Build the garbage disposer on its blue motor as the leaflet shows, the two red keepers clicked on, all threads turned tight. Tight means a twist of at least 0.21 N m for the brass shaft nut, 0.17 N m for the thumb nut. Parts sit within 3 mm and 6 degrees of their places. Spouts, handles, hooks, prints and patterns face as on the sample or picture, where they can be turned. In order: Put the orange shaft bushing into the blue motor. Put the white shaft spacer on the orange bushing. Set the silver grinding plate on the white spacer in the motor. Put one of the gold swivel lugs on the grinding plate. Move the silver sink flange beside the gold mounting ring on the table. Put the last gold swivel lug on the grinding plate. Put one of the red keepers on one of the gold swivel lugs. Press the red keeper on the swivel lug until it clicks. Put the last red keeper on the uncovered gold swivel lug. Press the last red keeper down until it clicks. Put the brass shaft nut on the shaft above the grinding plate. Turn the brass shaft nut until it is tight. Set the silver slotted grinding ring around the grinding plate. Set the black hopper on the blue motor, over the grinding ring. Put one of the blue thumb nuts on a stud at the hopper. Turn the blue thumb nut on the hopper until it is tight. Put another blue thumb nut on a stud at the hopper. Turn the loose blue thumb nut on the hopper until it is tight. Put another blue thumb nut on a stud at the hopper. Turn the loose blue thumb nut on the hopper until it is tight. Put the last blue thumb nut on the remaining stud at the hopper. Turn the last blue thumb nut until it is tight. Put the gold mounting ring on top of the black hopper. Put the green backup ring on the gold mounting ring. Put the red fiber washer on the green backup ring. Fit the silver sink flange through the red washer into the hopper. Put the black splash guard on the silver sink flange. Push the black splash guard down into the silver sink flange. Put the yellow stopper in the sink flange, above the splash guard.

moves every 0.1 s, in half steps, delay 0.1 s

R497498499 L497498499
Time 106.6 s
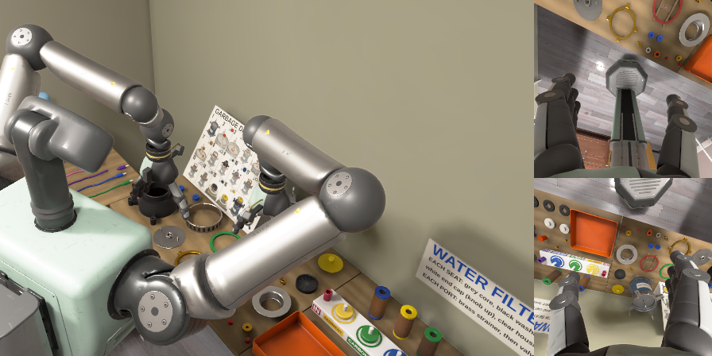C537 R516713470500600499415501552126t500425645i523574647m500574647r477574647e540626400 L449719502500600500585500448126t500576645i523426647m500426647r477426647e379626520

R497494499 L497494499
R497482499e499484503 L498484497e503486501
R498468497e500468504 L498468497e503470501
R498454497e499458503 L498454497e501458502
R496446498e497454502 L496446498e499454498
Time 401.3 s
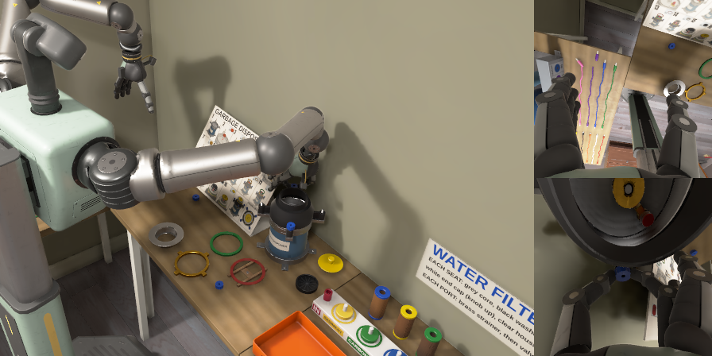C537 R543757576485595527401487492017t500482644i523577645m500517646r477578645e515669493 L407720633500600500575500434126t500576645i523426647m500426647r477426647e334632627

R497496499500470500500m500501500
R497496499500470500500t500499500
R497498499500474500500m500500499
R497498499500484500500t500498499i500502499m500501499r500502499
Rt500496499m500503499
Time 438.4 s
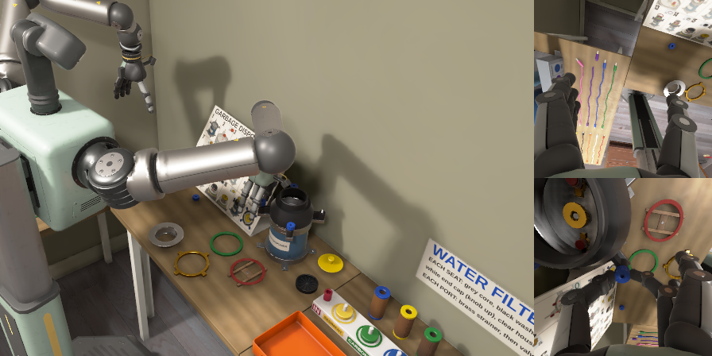C537 R516757555500600500436500423017t500481644i523579645m500515645r477578645e515663485 L407720633500600500575500434126t500576645i523426647m500426647r477426647e334632627

R497496499500528500500
R499496498500512500500
R499498498500504500500
hold
hold
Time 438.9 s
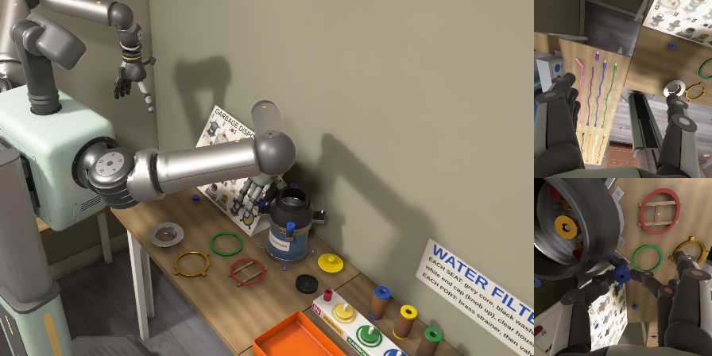C537 R516758555500600500424500435017t500481644i523577645m500515645r477578645e515664485 L407720633500600500575500434126t500576645i523426647m500426647r477426647e334632627

R499496498500486500500t500511496m500483493e497490507
R499496498500470500500t500501500m500499500
R499498498500464500500t500499500m500501500
R499498498502462499500
R499498498502448499500t500499499m500500499
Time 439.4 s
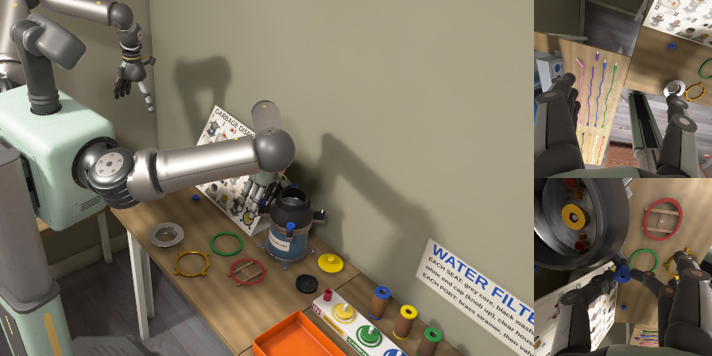C537 R516757555500600500439500421021t500479644i523577645m500518646r477578645e515662485 L407720633500600500575500434126t500576645i523426647m500426647r477426647e334632627

R499498498500434500500
R497498499499426498500t500498499m500500499
R497498499501424497500t500498500e495486508
R498498497502422499500t500499500
R499498498500430500500t500501500
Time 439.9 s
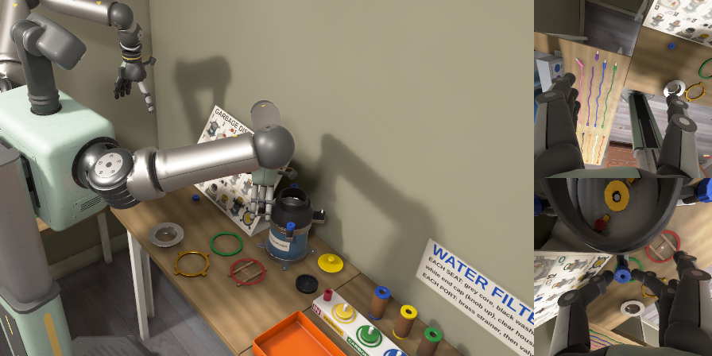C537 R517757555501600500499500400024t500477644i523577645m500519645r477578645e514660486 L407720633500600500575500434126t500576645i523426647m500426647r477426647e334633627

R499498498500456500500
R499498498500484500500i500505498m500502500r500505498
Rm500502501
hold
Rt500497501i500522485r500521485
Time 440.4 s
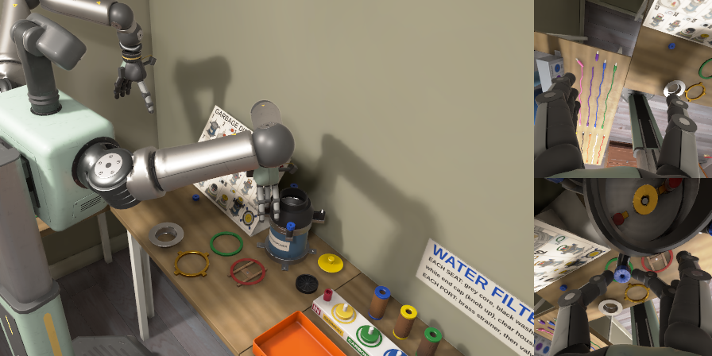C537 R517757555500600500525500403025t500478644i523581644m500520646r477582644e514659486 L407720634500600500575500434126t500576645i523426647m500426647r477426647e334633627

Rm500496500
Rm500496500
Rm500496500
Rm500496500
Rt500502500m500496499r500501500
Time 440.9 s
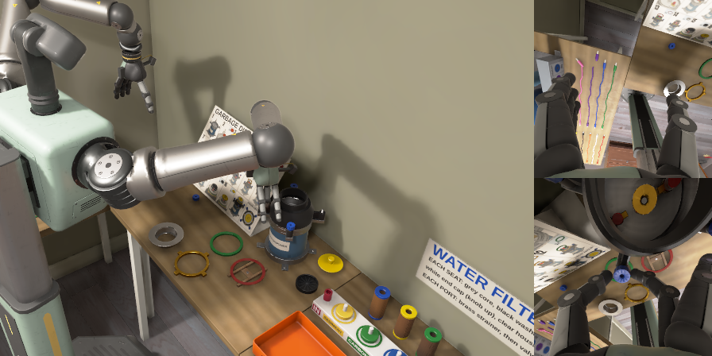C537 R517757555500600500525500403025t500475644i523602630m500518647r477602629e514659486 L407720633500600500575500434126t500576645i523426647m500426647r477426647e334633627

Rt500510497i500498502m500486494r500497503
Rt500518494i500495504m500475488r500494505
Rt500521492i500492506m500469483r500494505
Ri500493505r500494505
Rt500521492i500494505m500468483r500494505
Ri500493504r500493505
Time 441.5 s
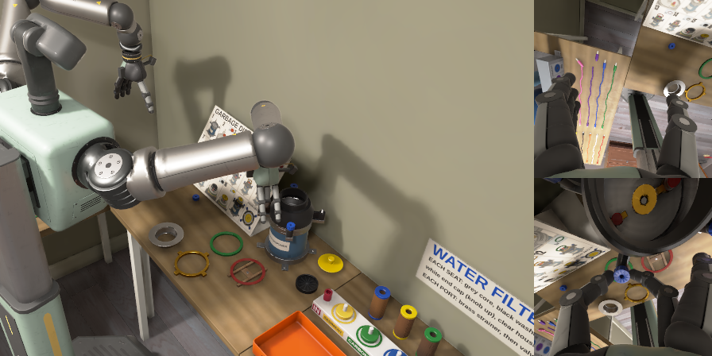C537 R517757555500600500525500403019t500479644i523595635m500515645r477597634e514659486 L407720633500600500575500434126t500576645i523426647m500426647r477426647e334633627

Ri500493504r500493505
Ri500493504
R497498499500502500500i500493504r500495503
R497498499500516500500i500493504r500497502
R497498499500530500500i500493504
